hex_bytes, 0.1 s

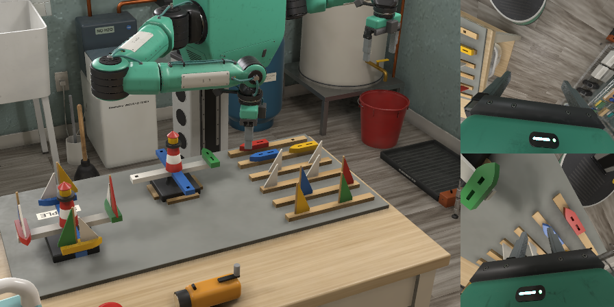R 61 892 1699, 0 100 0, 9 0 100, 42. L 472 739 2001, 0 100 1, 78 -1 62, 110. Base. Camera 1833, 0 48 88, 100 -1 0

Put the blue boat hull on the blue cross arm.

76885A8377FF80569A9D5800800800800800800000800800800
